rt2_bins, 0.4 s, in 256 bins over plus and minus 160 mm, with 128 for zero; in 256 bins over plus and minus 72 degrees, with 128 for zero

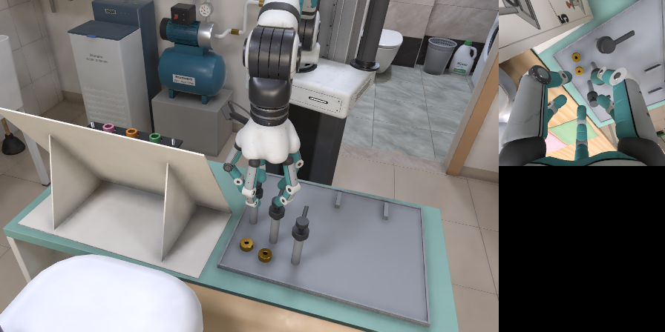R 631 213 175, -3 2 -100, -34 94 3, 57, tips 0 -38 146, 34 -11 146, 21 29 146, -21 28 146, -34 -11 146. Base. Camera 1134 447 634, -71 -38 -60, -50 86 5

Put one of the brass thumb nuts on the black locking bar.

0 138 142 77 125 138 134 163 128 126 129 132 126 130 131 131 130 126 132 130 124 126 130 128 128 128
